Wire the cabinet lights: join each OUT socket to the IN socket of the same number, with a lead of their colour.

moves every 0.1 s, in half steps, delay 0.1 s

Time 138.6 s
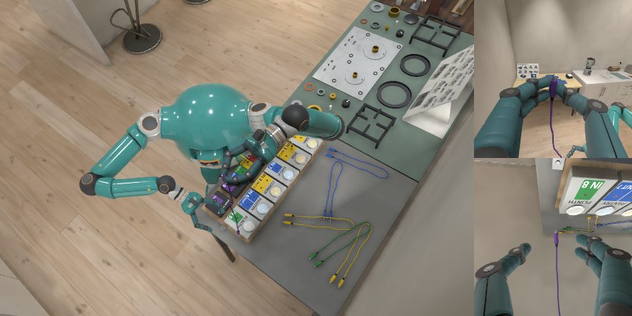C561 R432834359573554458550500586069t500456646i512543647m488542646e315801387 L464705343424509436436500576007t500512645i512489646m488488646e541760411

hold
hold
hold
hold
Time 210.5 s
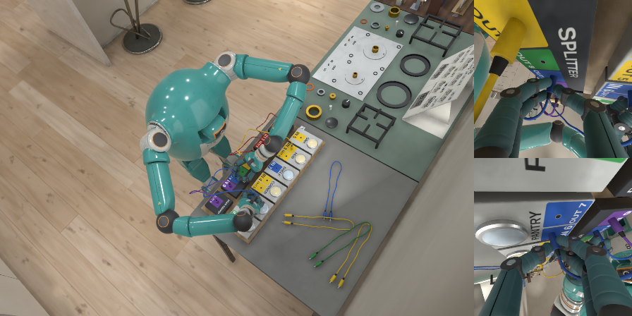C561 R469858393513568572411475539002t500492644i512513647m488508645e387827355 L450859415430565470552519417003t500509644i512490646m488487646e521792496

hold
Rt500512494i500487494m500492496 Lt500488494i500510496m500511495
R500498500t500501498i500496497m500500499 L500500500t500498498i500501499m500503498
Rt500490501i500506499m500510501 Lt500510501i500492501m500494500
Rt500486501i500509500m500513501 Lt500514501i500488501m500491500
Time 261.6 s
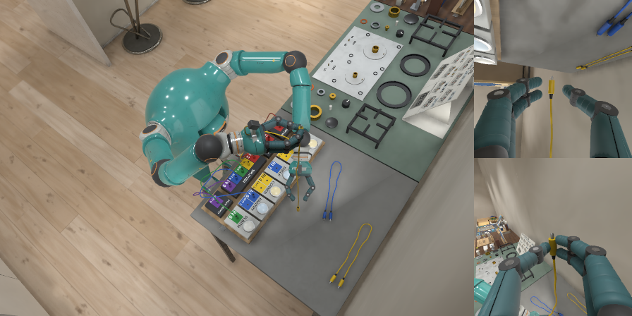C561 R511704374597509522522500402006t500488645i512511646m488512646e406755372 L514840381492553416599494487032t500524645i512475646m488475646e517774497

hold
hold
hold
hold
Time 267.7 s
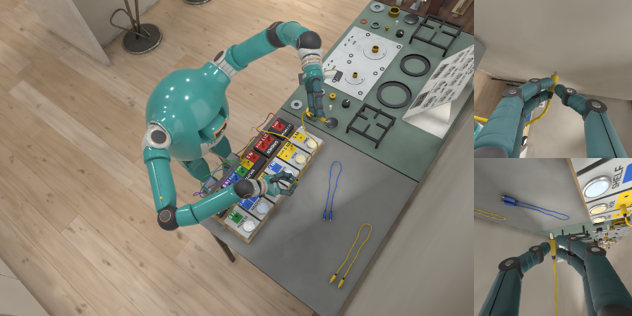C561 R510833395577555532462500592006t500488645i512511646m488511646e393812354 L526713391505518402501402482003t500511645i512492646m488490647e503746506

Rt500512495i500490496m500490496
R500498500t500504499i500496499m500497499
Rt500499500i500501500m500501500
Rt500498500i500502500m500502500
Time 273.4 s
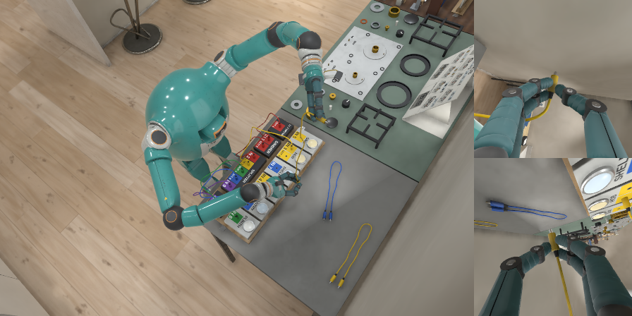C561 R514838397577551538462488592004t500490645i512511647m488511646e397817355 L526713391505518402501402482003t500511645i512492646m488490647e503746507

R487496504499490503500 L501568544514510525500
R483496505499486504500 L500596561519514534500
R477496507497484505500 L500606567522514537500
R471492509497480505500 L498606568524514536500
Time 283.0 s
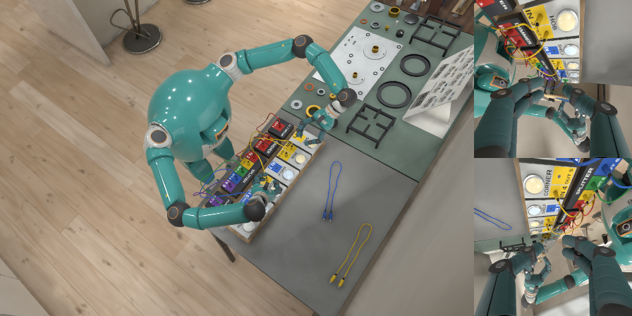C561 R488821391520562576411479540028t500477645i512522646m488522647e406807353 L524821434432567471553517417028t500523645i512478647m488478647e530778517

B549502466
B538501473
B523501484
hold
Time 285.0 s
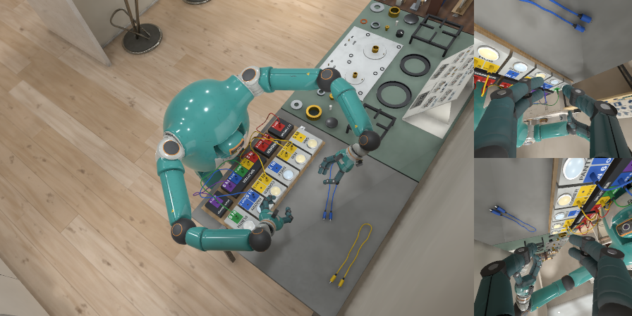C561 R496822367528562574416478550050t500466645i512533647m488533647e409807339 L540827395442580483507484402028t500523645i512478647m488478647e548780475

L512522452475550468500
L513526454478552469500
L510530459480554471500
L509534463480556471500
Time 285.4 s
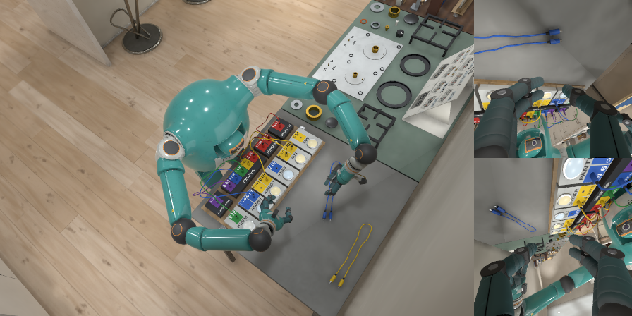C561 R496821367528562574416478550050t500466645i512533647m488533647e409807339 L543832385456589487464470412028t500523645i512478647m488478647e543783462

L508534466483556472500e475504462
L506538473487556473500
L505542475489558472500
L504546480490558474500
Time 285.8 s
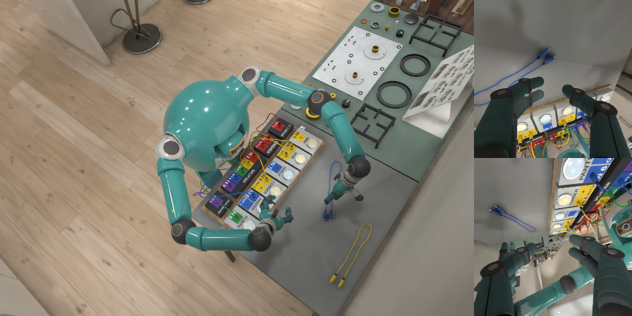C561 R496822367528562574416478550050t500466645i512533647m488533647e410808339 L545841377471595492425472439028t500523645i512478647m488478647e537785453

L503550484492558475500
L501554489497560476500
L499554492499560477500
L499552492502556479500
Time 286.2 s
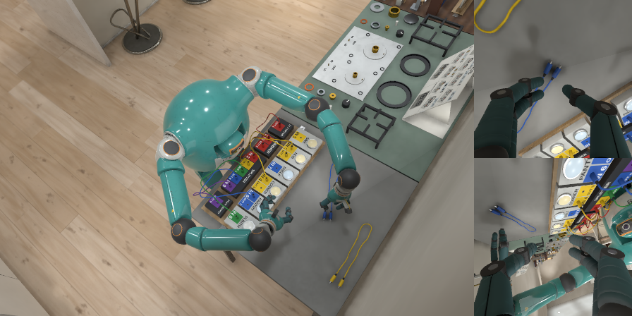C561 R496821367528562574416478550050t500466645i512533647m488533647e409807339 L546852374487599496403487481028t500523645i512478647m488478647e535789448

L500546494502550480500
L499528496501532489500
hold
L500500500
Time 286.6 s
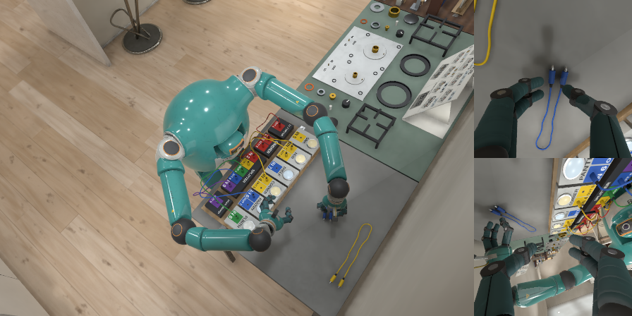C561 R496822367528561574416478550050t500466645i512533647m488533647e409808339 L547861373500600500401500516028t500523645i512478647m488478647e533792446

L500500500
hold
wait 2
L509520495500502500500
L516540491500504500500
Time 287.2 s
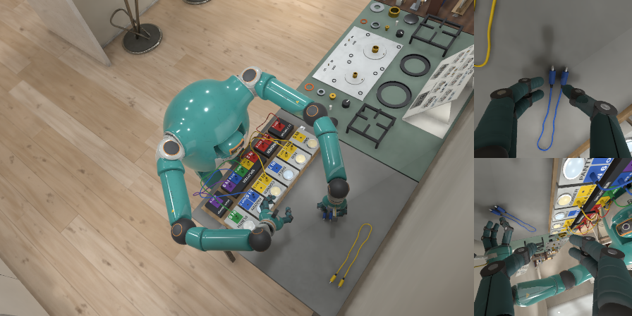C561 R496822367528561574416478550050t500466645i512533647m488533647e409807339 L547861373500600500401500516028t500523645i512478647m488478647e533792446

L512544492
L509532495499502498500
L502522499
L494516502
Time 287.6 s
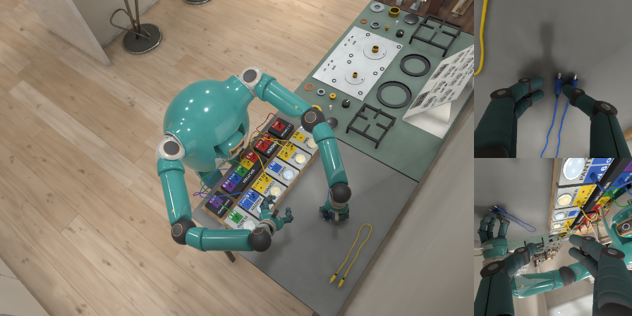C561 R496822367528561574416478550050t500466645i512533647m488533647e409807339 L549870371500600500402500518028t500523645i512478647m488478647e531798443

L490512501
L488512502
L490512501
Lt500497499i500503499m500504499
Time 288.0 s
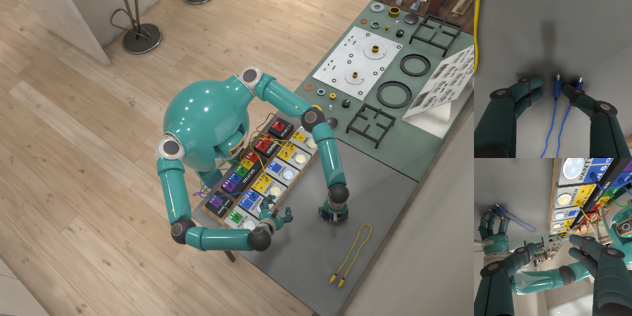C561 R496821367528562574416478550050t500466645i512533647m488533647e409807339 L548870371501600499402501518029t500523645i512477647m488476647e531798444

Lt500491498i500508498m500509498
Lt500486495i500512496m500513496
Lt500486495i500511497m500512497
Lt500495498i500504499m500505499
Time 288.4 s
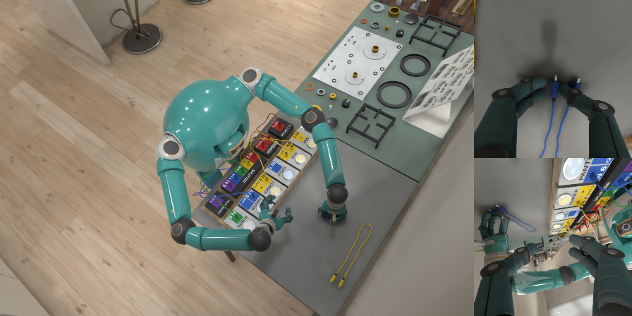C561 R496822367528561574416478550050t500466645i512533647m488533647e409808339 L548871371501600500402501518015t500515643i512484644m488483644e531798443

Lt500502502i500500502m500501502
L496506501t500504503i500499502m500499502
L494506502t500500501i500500501m500501501
L494508502t500499500i500501500
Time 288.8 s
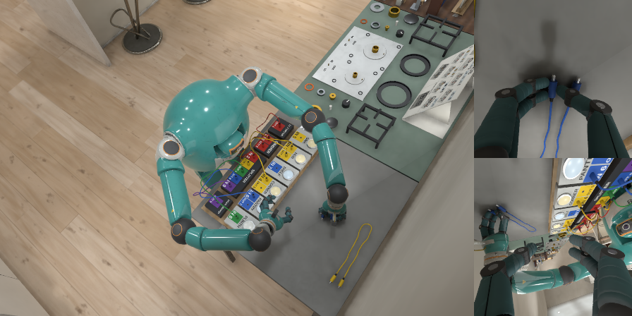C561 R496821367528561574416478550050t500466645i512533647m488533647e409807339 L548871371501600499402501518010t500513643i512486645m488486644e531798443

Lt500497500i500503500m500504500
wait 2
Lt500497499i500504499m500504499
Li500505499m500505499
Lt500496499
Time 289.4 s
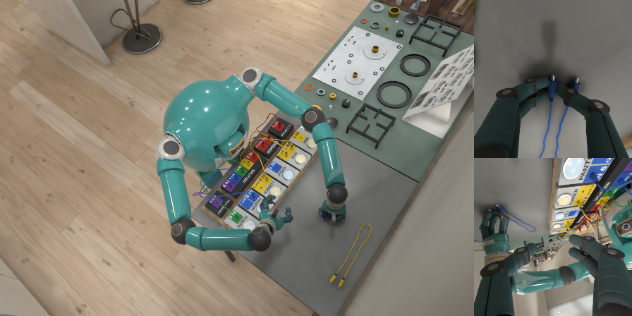C561 R496822367528561574416478550050t500466645i512533647m488533647e409808339 L547871371501600499402501518009t500512643i512487645m488486645e532798444

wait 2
Rt500491500i500509500m500509500 L496490501t500492497i500508498m500508498
Rt500490500i500510500m500510500 L497466503497500503500t500489495i500510497m500511497
L501432504478500505500t500488494i500510496m500510496
L503412510461500508500t500487494i500511496m500511496e563436591
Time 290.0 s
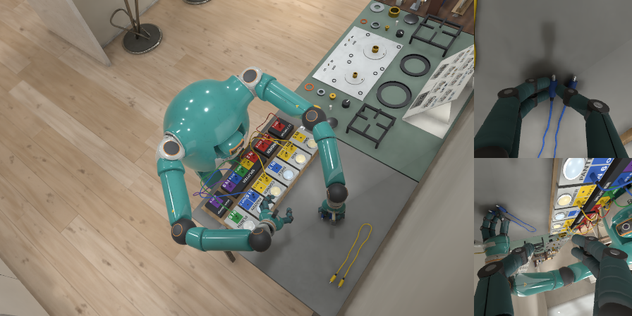C561 R496822367528561574416478550063t500459645i512539647m488539647e409808339 L547868371500600499402500518007t500512644i512488645m488488645e533796445

L502396514449500510500
L502386514441500512500
L502382512439500513500t500487494
L502382512437502514500
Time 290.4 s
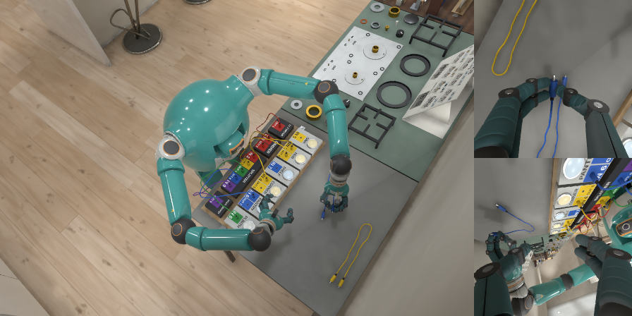C561 R496821367528561574416478550069t500456645i512543647m488542647e409807339 L547845373494593463402501518006t500512644i512488646m488488646e546784469

L502382512437502514500
L502384512437500514500e516504596
L501384510437500514500e510510583
L501384508439502513500e507524569
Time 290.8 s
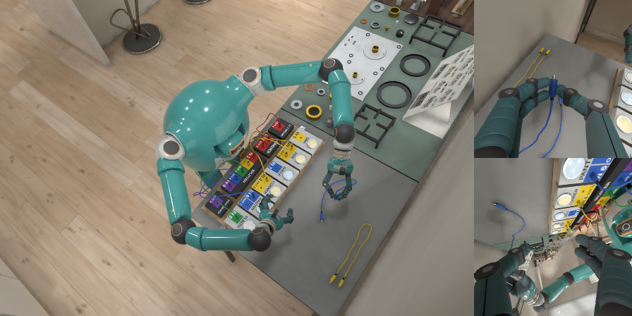C561 R496821367528561574416478550069t500456645i512543646m488542647e409807339 L547818375486564425402500519006t500512644i512488646m488488646e552783494

L502388508439502513500e506534553
L502384508439502513500
L503384510452500509500
L503384510472498505500
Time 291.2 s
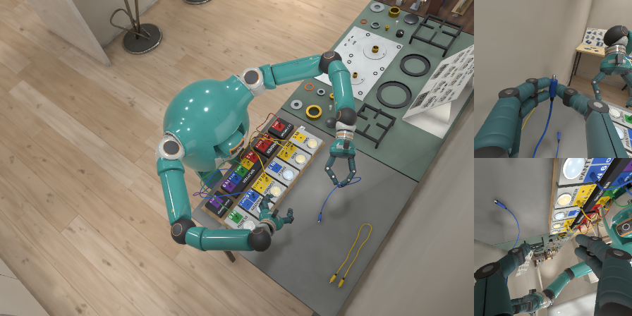C561 R496821367528561574416479550069t500456645i512543646m488542647e409807339 L548791376481522404402500520006t500512644i512488646m488488646e553789506

L501378508486496502500
L499380511
L500380515501496502500e486440496
L504382518501496502500e486440494
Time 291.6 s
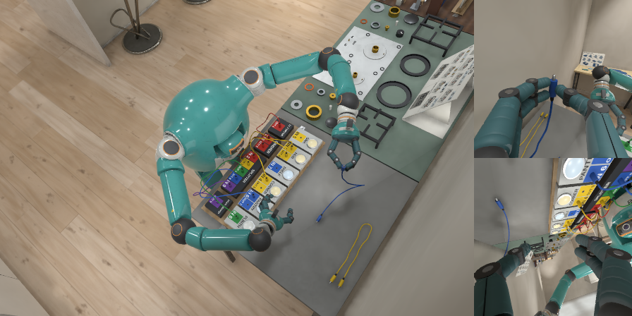C561 R496821367528561574416478550069t500456645i512543646m488542647e409807339 L548764379483509402402501517006t500512644i512488646m488488646e552783507

R512508513497514497500 L504380526500496500500
R527520527491534492500 L503382530500496500500
R538528540488548489500 L505384534500496500500
R544532547488556487500 L504386539500496500500
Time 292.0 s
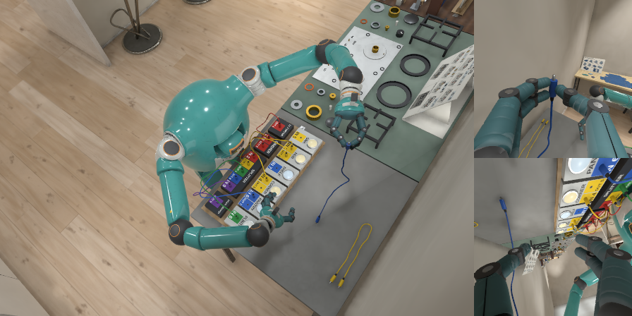C561 R499824370538563568422482560070t500456645i512543646m488543647e406809339 L549738384486509401401500514006t500512644i512488646m488488646e548771506

R546532546491558484500e462496493 L506394540500496500500
R543530543492554482500 L506404538498496501500e479454488
R541528542494548481500 L506416532e478458490
R535522537496542482500 L504434526499498498500
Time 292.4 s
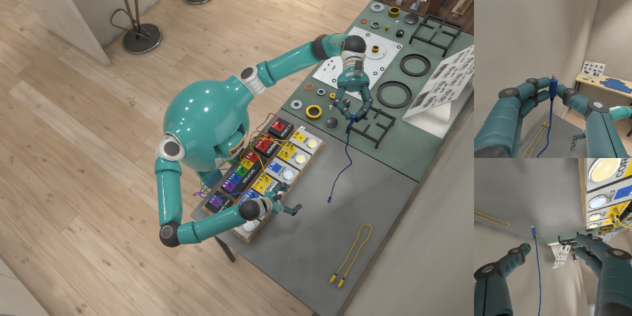C561 R510831379568562541452495588070t500456645i512543646m488543647e398808337 L550715392488509401401500512006t500512644i512488646m488488646e544762503

R529520533498536486500 L503460516500498500500
R518510517499520492500 L502480508
L501494502
hold
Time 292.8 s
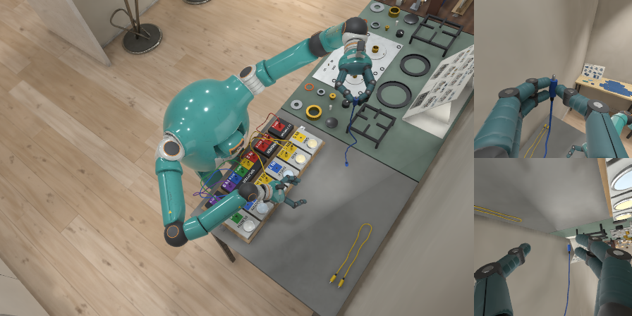C561 R516834386581555522474500597070t500456645i512543646m488543647e402811338 L551704396489509401401500511006t500512644i512488646m488488646e541756501

hold
R499500498500502500500
hold
hold
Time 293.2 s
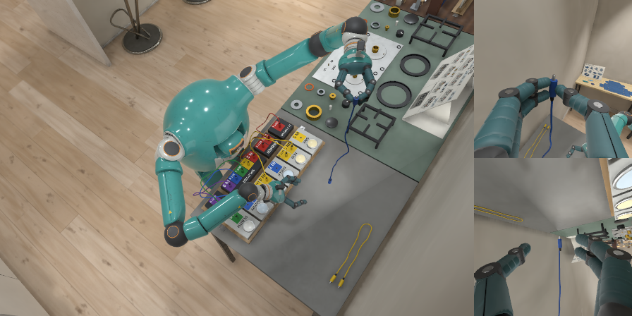C561 R516834385581555521475500597070t500456645i512543646m488543647e402811338 L550704396489509401401500511006t500512644i512488646m488488646e541756501

hold
hold
hold
hold
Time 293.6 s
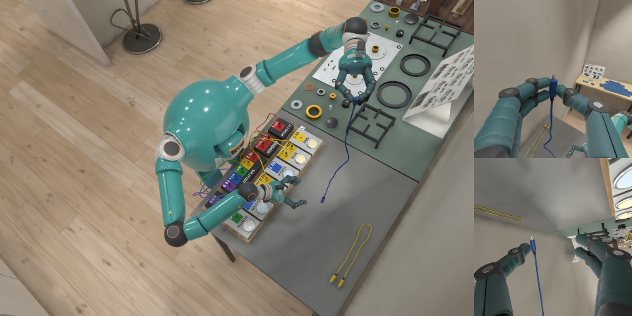C561 R516834385581555521475500597070t500456645i512543646m488543647e402811338 L550704396489509401401500511006t500512644i512488646m488488646e541756501

hold
hold
hold
hold
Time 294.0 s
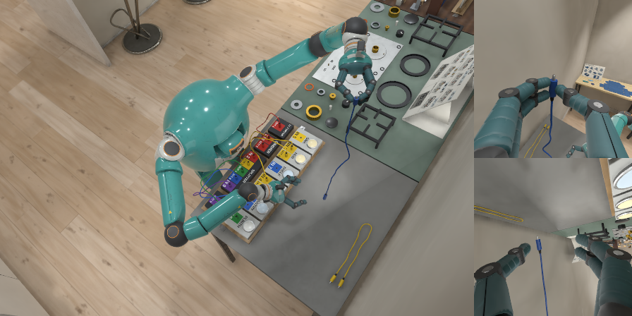C561 R516834385581555521475500597070t500456645i512543646m488543647e402811338 L551704396489509401401500511006t500512644i512488646m488488646e541756501

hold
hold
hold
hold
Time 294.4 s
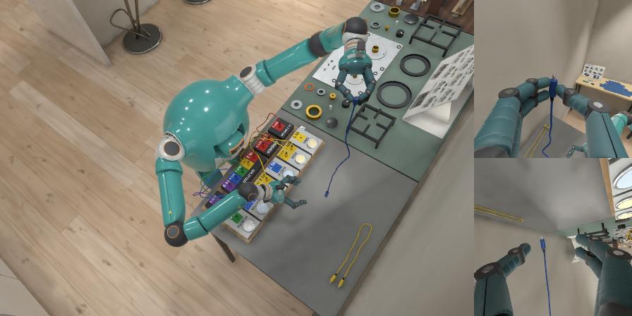C561 R516834385581555521475500597070t500456645i512543646m488543647e402811338 L551704396489509401401500511006t500512644i512488646m488488646e541756501

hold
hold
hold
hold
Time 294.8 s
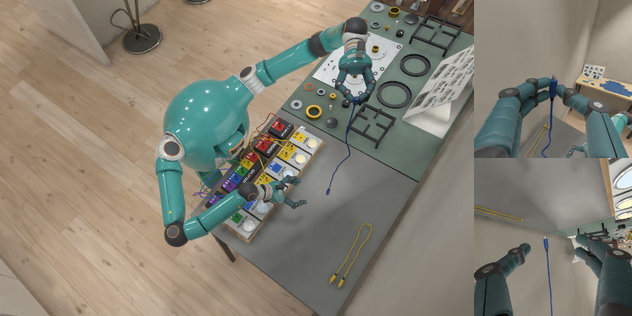C561 R516834385581555521475500597070t500456645i512543646m488543647e402811338 L551704396489509401401500511006t500512644i512488646m488488646e541756501

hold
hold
R522500503496500501500t500507500i500493500m500493500
R549502508492500502500t500513500i500488500m500488500
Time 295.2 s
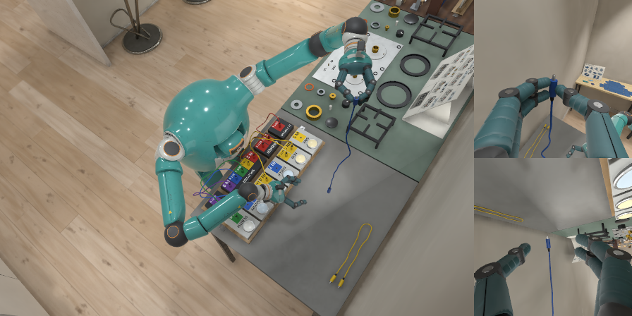C561 R516834385581555521475500597070t500456645i512543646m488543647e402811338 L551704396489509401401500511006t500512644i512488646m488488646e541756501

R576504514489500504500t500512500i500488500m500488500
R591506515487500504500i500493500m500493500
R580504514487500504500t500504499i500496499m500496499
R557502509490500503500t500502500i500497500m500497500
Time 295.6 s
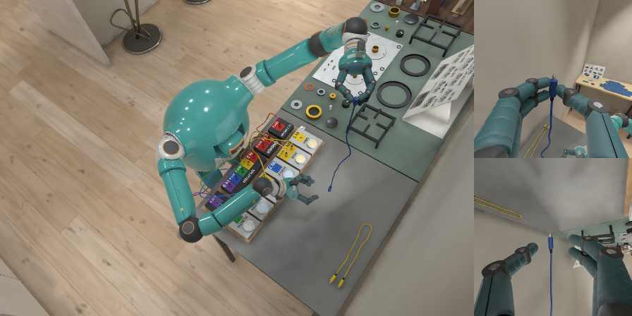C561 R531835388580558517475507597046t500468645i512531647m488531647e418810343 L551704396489509401401500511006t500512644i512488646m488488646e541756501

R529500505t500503500i500497500m500497500
Rt500509499i500493499m500492499
R499500498t500501500i500499500m500498500
Rt500507499i500494499m500494499
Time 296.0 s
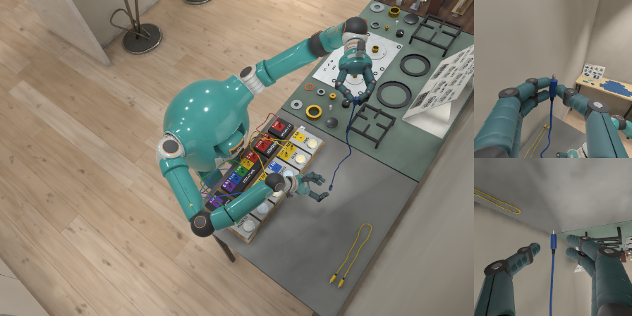C561 R539836390579560514475510596034t500475645i512526646m488525646e426809346 L550704396489509401401500511006t500512644i512488646m488488646e541756501

Rt500498501i500501501m500501501
Ri500501501
hold
R500500500
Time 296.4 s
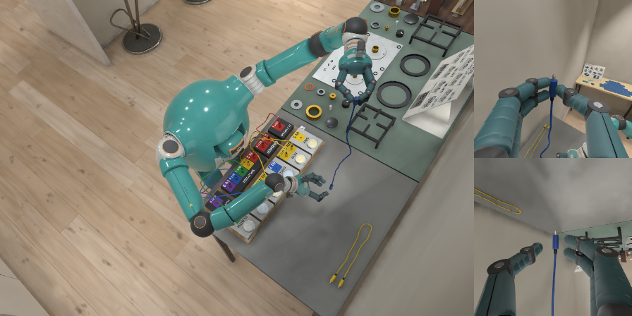C561 R539836390579560514475510596033t500474645i512525646m488525647e426809346 L551704396489509401401500511006t500512644i512488646m488488646e541756501

R500500500498500501500m500501500
hold
hold
hold
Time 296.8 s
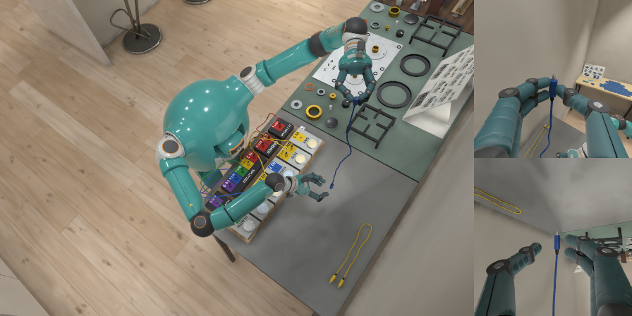C561 R539836389579560514475511596036t500473645i512526647m488526647e426809346 L551704396489509401401500511006t500512644i512488646m488488646e541756501

hold
hold
hold
R515506508508500498500t500505500i500495500m500494500
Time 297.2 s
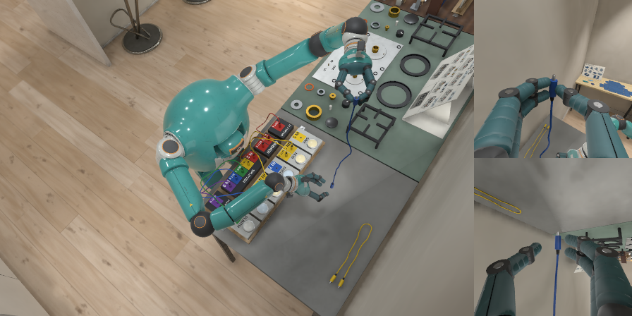C561 R539836389579560514475511596036t500473645i512526647m488526647e426809346 L551704396489509401401500511006t500512644i512488646m488488646e541756501

R532510515513502496500
R539510517510502497500t500501500i500499500m500498500
R538506513504500499500t500505499i500495499m500495499 Lt500488495i500511495m500511495
R523502507t500501500i500498500m500499500
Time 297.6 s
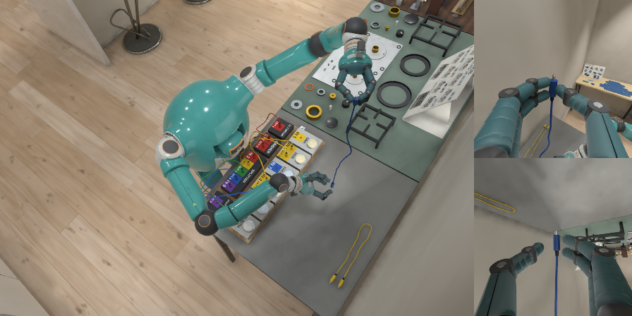C561 R544837392580558517476505597028t500477645i512522647m488521647e430812349 L551704396489509401401500511006t500512644i512488646m488488646e541756501

R507500502
Rm500501500
hold
hold
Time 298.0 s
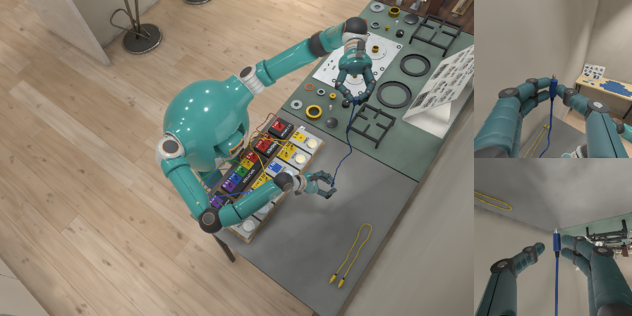C561 R547837393580558517475505597025t500478645i512520647m488520647e433812350 L550704396489509401401500511006t500512644i512489645m488488645e541756501

Ri500499500m500499500
R504500505502500499500t500505500i500495500m500495500
R507500510503500497500i500495500
R505500509t500505500i500495500m500495500
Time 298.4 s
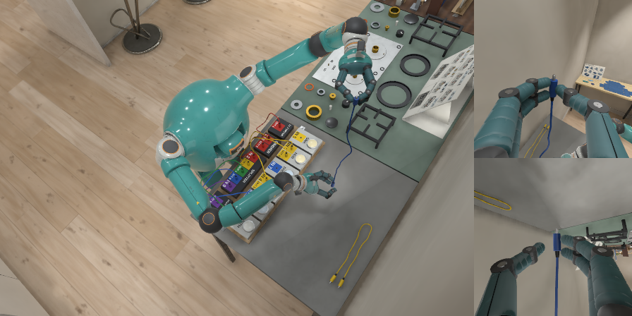C561 R548837394580557518475504597020t500481645i512518647m488518647e434813351 L550704396489509401401500511006t500512644i512489645m488488645e541756501

Rt500505500i500495500m500495500
Rt500505500i500495500m500495500
R500500500t500505500i500494500m500495500
Rt500505500i500494500m500495500
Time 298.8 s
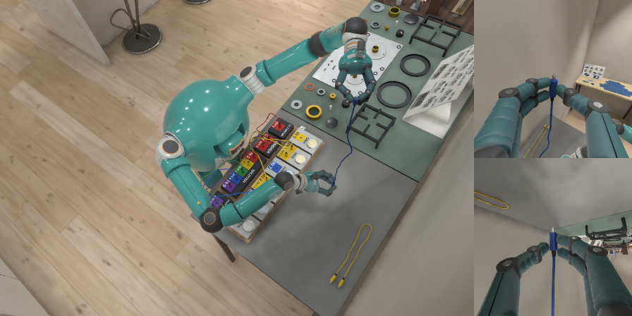C561 R548837395581556518475504597010t500486645i512513647m488513647e434813351 L551704396489509401401500511006t500512644i512489645m488488645e541756501

Rt500499500i500499500m500497500
Rt500506497i500495497m500495497
Rt500513493i500490495m500491495
Rt500518491i500487494m500488494
